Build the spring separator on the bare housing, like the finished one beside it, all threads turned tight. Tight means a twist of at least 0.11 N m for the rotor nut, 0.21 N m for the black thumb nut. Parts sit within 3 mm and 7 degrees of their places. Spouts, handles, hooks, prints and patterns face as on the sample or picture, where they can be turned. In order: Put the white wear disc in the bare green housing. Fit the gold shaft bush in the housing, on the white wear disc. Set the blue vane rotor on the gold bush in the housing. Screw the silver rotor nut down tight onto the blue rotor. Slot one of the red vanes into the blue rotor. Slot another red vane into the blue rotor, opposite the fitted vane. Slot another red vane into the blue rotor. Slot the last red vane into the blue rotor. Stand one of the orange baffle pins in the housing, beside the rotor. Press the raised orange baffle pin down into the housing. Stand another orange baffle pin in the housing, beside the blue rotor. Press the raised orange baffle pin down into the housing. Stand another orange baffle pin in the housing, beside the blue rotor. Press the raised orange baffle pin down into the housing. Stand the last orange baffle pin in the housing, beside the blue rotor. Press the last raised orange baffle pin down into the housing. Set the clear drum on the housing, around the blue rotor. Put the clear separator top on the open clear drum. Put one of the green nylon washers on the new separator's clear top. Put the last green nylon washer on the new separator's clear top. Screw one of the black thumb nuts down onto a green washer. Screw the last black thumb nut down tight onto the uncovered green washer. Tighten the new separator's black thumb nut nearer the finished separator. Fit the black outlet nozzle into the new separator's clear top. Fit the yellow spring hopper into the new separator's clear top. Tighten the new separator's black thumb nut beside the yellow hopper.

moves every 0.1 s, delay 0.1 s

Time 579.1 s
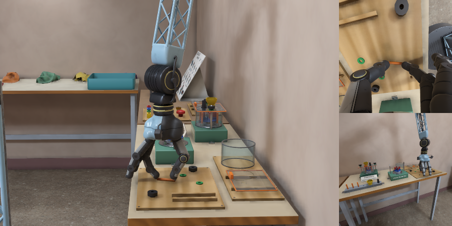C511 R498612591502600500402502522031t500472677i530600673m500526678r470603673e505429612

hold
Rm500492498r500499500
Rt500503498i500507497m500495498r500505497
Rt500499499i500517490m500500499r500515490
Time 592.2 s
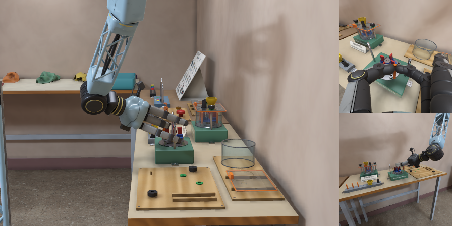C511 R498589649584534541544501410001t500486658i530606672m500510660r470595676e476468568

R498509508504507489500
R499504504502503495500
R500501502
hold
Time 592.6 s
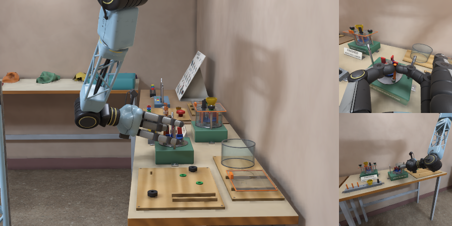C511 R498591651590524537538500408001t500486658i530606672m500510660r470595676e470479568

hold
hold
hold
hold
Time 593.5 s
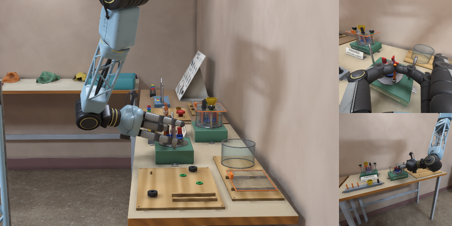C511 R498592651587523543544500410001t500486658i530606672m500510660r470595676e473477569

R500502499501493499500
R500502499501495499500
hold
hold
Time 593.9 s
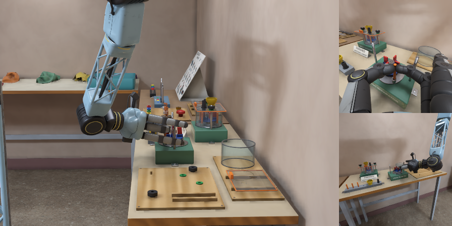C511 R498592651583521551552501415001t500486658i530606672m500510660r470595676e474476570

hold
R500500501t500508495i500505497m500488493r500505498
R500501501t500514492m500480487r500506497
R500502501t500517489m500474482r500503498
R500503500t500514491i500499500m500478486r500497501
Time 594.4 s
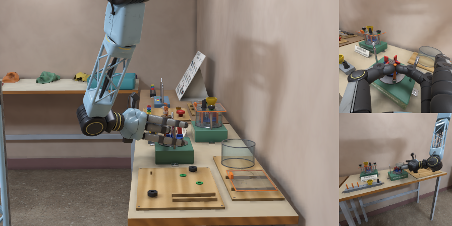C511 R498593651583521551553501415000t500487658i530610669m500510660r470599674e474476570

R500505500t500511493i500496503m500483490r500492503
R500505500t500509494i500494504m500487492
R499504500i500494503r500497502
R499502500t500510493i500499500m500484490r500501500
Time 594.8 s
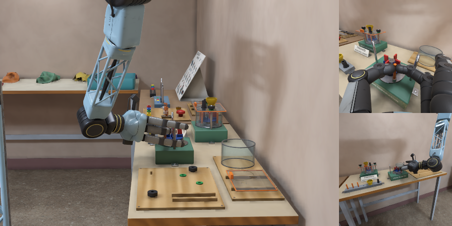C511 R498594651583521551553501415000t500487658i530606672m500510660r470592677e474478571

Rt500512492i500500499m500482488
Rt500514491i500497502m500479486
Rt500511493i500496502m500483489
Rt500504498i500499500m500494497
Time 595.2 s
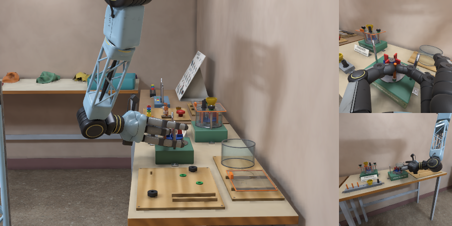C511 R498594651583521551552501415000t500487658i530602673m500510660r470594677e474478571

Rt500499500i500502499m500501500
hold
Rt500499500i500502499
Rt500498500i500504497m500503500r500505498
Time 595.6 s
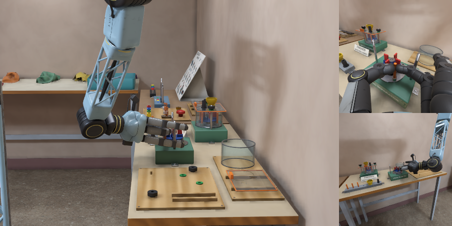C511 R498595651583521551552501415001t500486658i530604673m500511660r470594677e474478571

Rt500495500i500512492m500506500r500516491
Ri500515489r500517491
Ri500514490r500516490
Ri500510492r500514490
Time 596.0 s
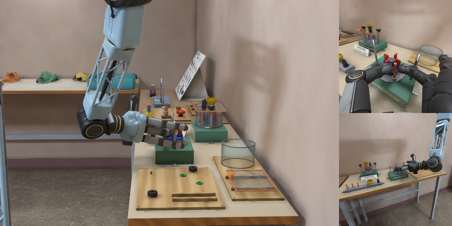C511 R498594651583521551552501415011t500482658i530618662m500516661r470611667e474478571

Ri500506495r500512490
R497499498r500509493
R494498496
R493498495i500501499
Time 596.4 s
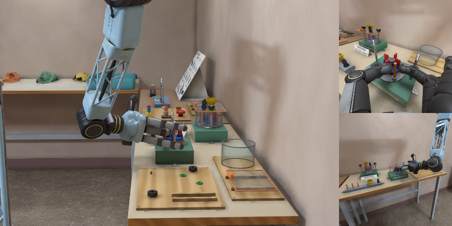C511 R497594650583521551552501415012t500481658i530624658m500517661r470624657e473478570

R493499496
R495499498
hold
hold
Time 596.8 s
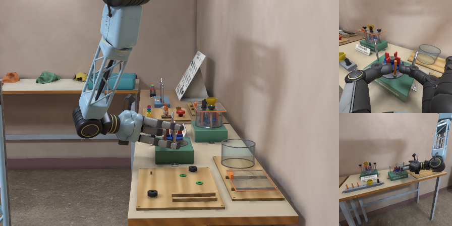C511 R495594649583521551553501415012t500481658i530624657m500517661r470624657e473478569

hold
R496486501
R491473503r500500499
R484468505
R481474506r500501499
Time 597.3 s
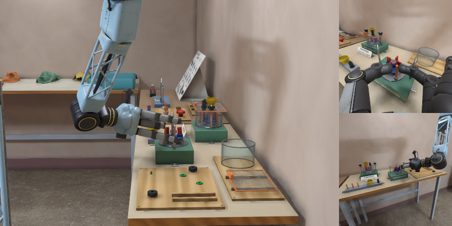C511 R491585650583521551552500415012t500481658i530624657m500517661r470623657e473472567

R486485505
R495494502
hold
hold
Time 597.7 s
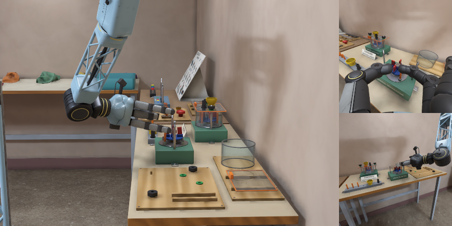C511 R488581652583521551552501415012t500481658i530624657m500517661r470625656e473471566

hold
Rt500492508m500508507
Rt500472518m500531518
Rt500444520m500550519
Rt500438510m500557509
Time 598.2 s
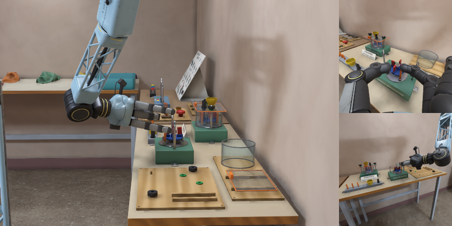C511 R488581652583521551552501415048t500465672i530624657m500536675r470625657e473471566

hold
Rm500525496
Rt500489497
Rt500494498m500506499
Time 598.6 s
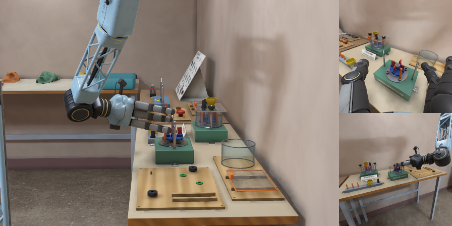C511 R488581652583521551553501415152t500412677i530624657m500587679r470625657e473471566

Rt500498499m500498500
R500497500499500502500t500504499m500493500
R500494501498500505500t500507499m500490500
R501493501496500508500t500509499m500490499
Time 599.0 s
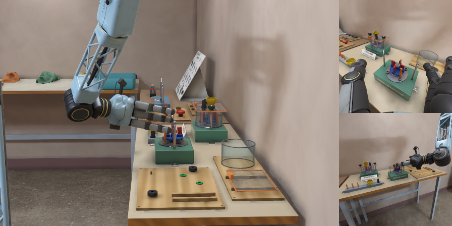C511 R488580651583523551552501415150t500412676i530624657m500584678r470625657e474468566

R502493501494500511500t500510500m500490500
R503493501492499514500t500509500m500490500
R503493502491499516500t500508500m500490500
R504493502489498516500t500507500m500490500
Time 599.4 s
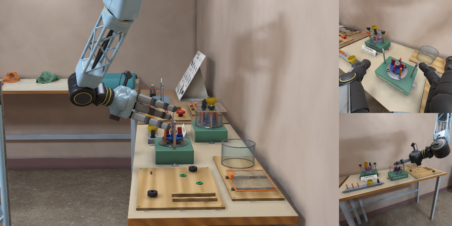C511 R489578652577541549553502415125t500423676i530624657m500571678r470625657e481452569

R504493503488498516500t500507500m500489500
R505493503486498515500t500507499m500489500
R505494503485497514500t500508499m500489500
R506495503484496513500t500508500m500489500
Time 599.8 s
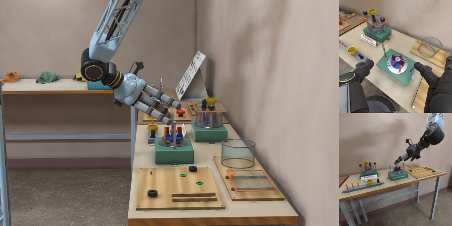C511 R490576653565564541554499416103t500431676i530624657m500558678r470625657e492431583

R506497504484497512500t500509500m500489500
R505499503487498509500t500509500m500489500
R503500502491498505500t500509500m500488500e511480530
R501501500494498503500t500509500m500488500
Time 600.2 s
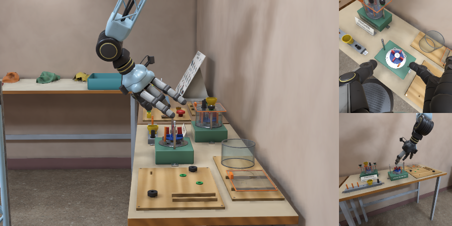C511 R492576654553580530558492419081t500441676i530624657m500545678r470625657e500418600

R501501500495499503500t500509500m500488500
R502501501495499503500t500510500m500489500
R501501502494499503500t500510500m500489500e509490535
R499502500494499503500t500511500m500489500e513489553
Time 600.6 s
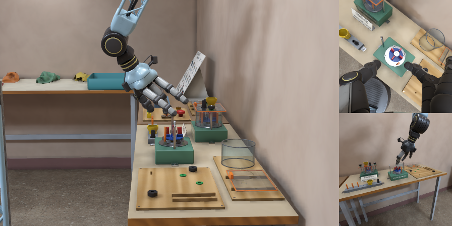C511 R493576654549584525560489421056t500451676i530624657m500530678r470625657e503414610

R501501500495499502500t500512500m500489500e514489568
R501501501495499502500t500512500m500495500e511492574
R500502501495499502500t500512500m500496500e508494576
R500501500495500502500t500512500e504495577
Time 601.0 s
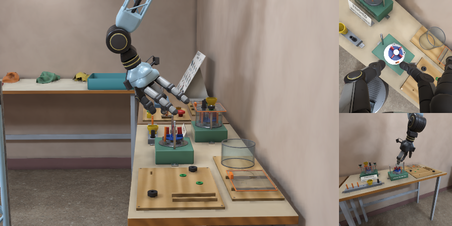C511 R492577654545587520562486423033t500464676i530624657m500520678r470625657e508410637

R502500500496500501500t500512500e500498575
R501500501496499501500t500503499m500495498r500499501e496501572
R500501501495499501500t500510496i500495504m500483493r500495504e493503569
R501500501495500501500t500503500i500501500m500501500r500500501e489505568
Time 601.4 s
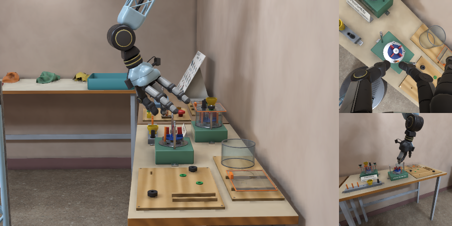C511 R493577654543589517564483425018t500475676i530624657m500516677r470624657e507410665

R502500501495500501500t500503501e487505563
R501501501496499502500t500499501m500507503e486506555
R501501500496499502500t500507498i500497503m500489496r500497503e485507549
R501501499495499501500t500501500i500501500m500501500r500501499e484507548
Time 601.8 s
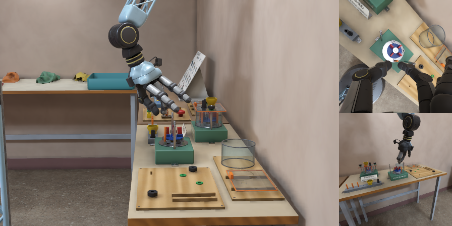C511 R493578654541591512565481426014t500478675i530625657m500516677r470624657e501413688

R501501500494499501500r500501499e479510554
R501501502493499501500i500501499m500508503e472514562
R501502502492499502500t500499501e469513561
R501501501492498502500i500501499e468513556
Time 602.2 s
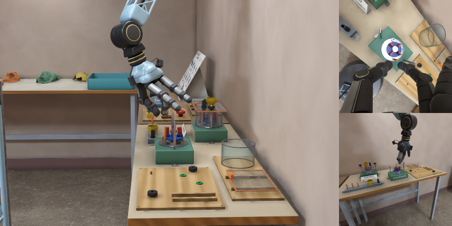C511 R493578655539592506567477429014t500480675i530624658m500517678r470624657e492417710

R501501501492498502500i500502498e470512546
R500502501492498502500e472510540
R500503501490498502500e467512543
R501503501487497503500e459514548
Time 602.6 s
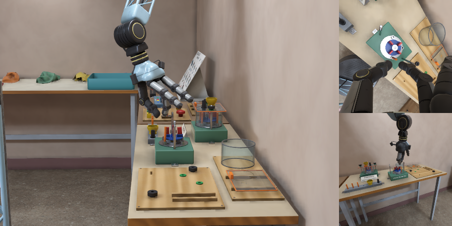C511 R493579655535594497569471434015t500479676i530623659m500518678r470624657e480422728

R501503502485497503500i500503497e456513547
R501504503484496503500e455515543
R500505502483496504500e450518544
R501506502485497503500e453521538
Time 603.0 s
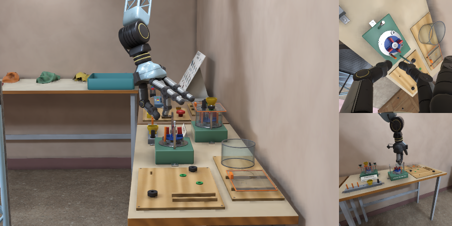C511 R494581655531593479574463445015t500479676i530622659m500518678r470624657e462428746

R500507502489498502500e465522525
R500508500494498501500e480518513
Re493508506
hold
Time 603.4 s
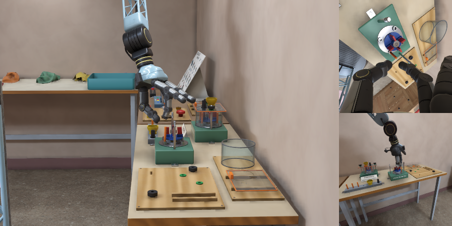C511 R494583655529590468577458452015t500479676i530622659m500518678r470624657e453435752

hold
hold
R501511500e493516504
R502520501e489527506
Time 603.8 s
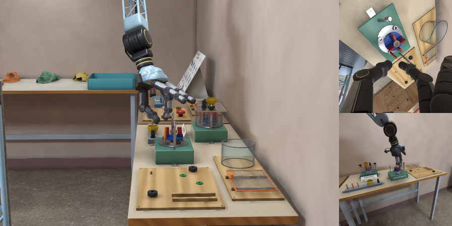C511 R494584655530590468577458452015t500479676i530622659m500518678r470625657e452436753

R501517501e488525506
R501508501e490515505
R499504499e489513505
R498507499
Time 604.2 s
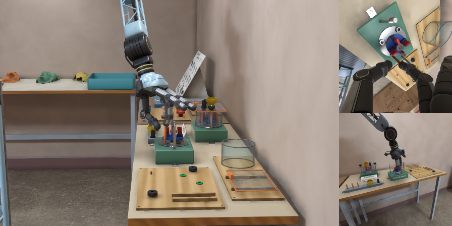C511 R494590656529590468577458452015t500479676i530622659m500518678r470625657e448445755

R497509500e490515504
R497511501m500498500e489517504
R498510501m500496499e490516503
Rm500494499e493511502
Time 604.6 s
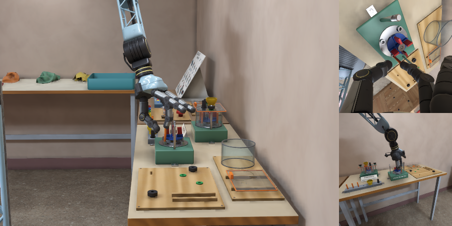C511 R493592655530590468577457452020t500479676i530622659m500522679r470625657e443450757

R501502500m500493499
R502497499e496502502
R503492498m500492499e494501503
R503489498500500500500e492500504
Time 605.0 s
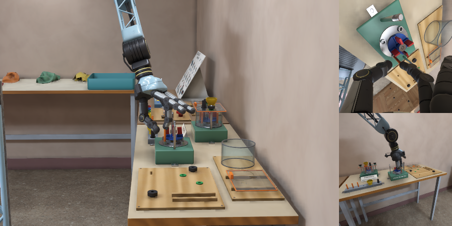C511 R493592655530590468577458453015t500479676i530622659m500518678r470625657e440452758

R502491498m500499500e494500503
Rm500503501e498500501
hold
hold
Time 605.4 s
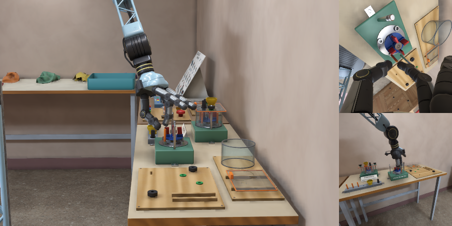C511 R494589655530590468577458453013t500479676i530622659m500516678r470625657e439452759

R499491505501499500500m500502500
R498482513502497501500
R497483530504494502500
R495490545505491503500
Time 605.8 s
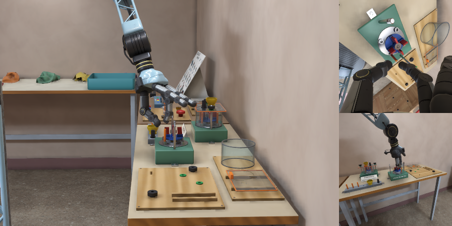C511 R494584658530591471579459454016t500479676i530622659m500518678r470625657e436445761

R493499556506489504500
R493505560507489505500
R493509561507488505500e487480507
R493510561507488505500e488481505
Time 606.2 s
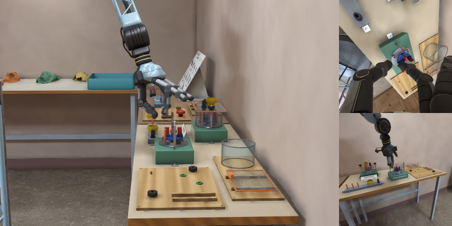C511 R491584682528594483587467463016t500479676i530622659m500519678r470625657e428436765

R493510561506488505500e491483503
R493510561506488506500e496483501
R494511561506488506500e499484500
R494512560506488506500e502486499
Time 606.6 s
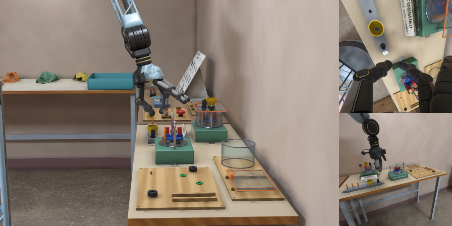C511 R488589708523597496595477477016t500479676i530622659m500519678r470625657e425429766

R494511561506487506500
R493512560505487507500
R494513557505488507500
R495514552504489506500
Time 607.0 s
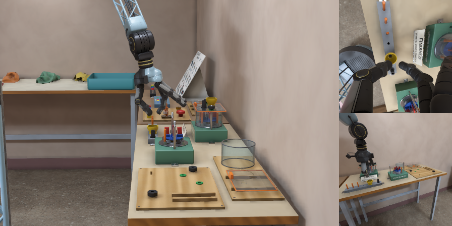C511 R485593733514599506599486494016t500479676i530622659m500519678r470625657e428425764

R497515537503492504500
R498514523502496503500
R499509509
R500503502
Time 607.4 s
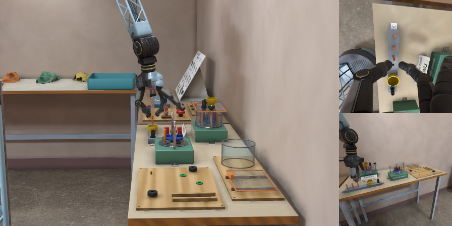C511 R484599748508599510600492503016t500479676i530622659m500519678r470625657e432426763

R499500500501499500500
hold
hold
R501508499
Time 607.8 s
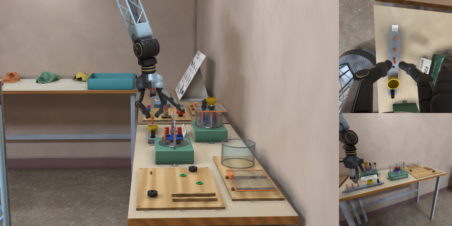C511 R483600748508599511600492504016t500479676i530622659m500519678r470625657e432427763

R501515499
R500516499
R500512500
R500506500
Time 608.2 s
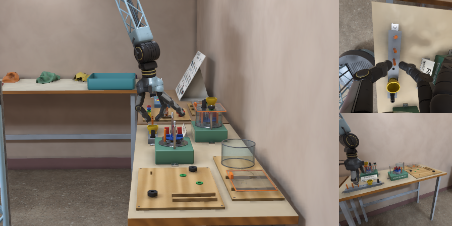C511 R484605748507599511600492504016t500479676i530622659m500519678r470625657e432432763

hold
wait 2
Rt500504500i500502498m500496500
Rt500505500m500495500
Rt500505500m500495500
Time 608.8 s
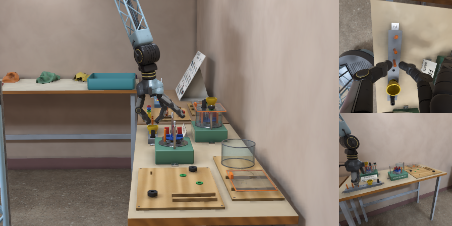C511 R484606748508599511600492504013t500481676i530622660m500517678r470625657e432433763

Rt500505500i500503497m500495500
Rt500505500m500495500
Rt500504498i500503497m500493497
Rt500514493i500500499m500477488r500494505
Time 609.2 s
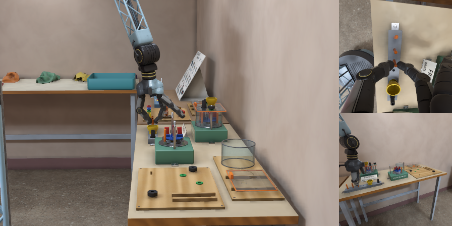C511 R484606748508599511600492504005t500485676i530621660m500513679r470625657e432433763

Rt500523487i500497503m500464478r500493506
R500497500t500526485i500494505m500461475r500492506
R500490499t500526486i500494505r500492506
R500481496500499500500i500493505m500461476r500492506
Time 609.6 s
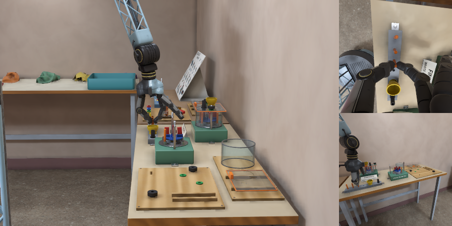C511 R484605748508599511600492504001t500487675i530616665m500511677r470617663e432431763

R501472491500497500500t500525487i500495504r500492505
R504468477500495499500i500496503r500492505
R508468459500492499500r500492505
R509472444500490500500r500492505
